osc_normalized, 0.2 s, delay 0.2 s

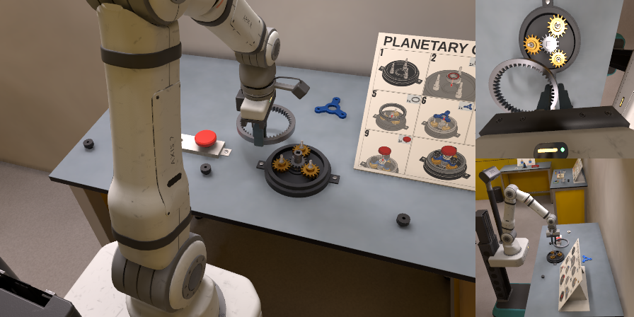R 449 -8 97, -1 1 -100, -99 -11 1, 14. Camera -187 -273 710, 64 33 -70, 39 -92 -7

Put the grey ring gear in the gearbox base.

[-0.117, -0.219, -0.040, 0.006, -0.004, -0.016, 1.00]
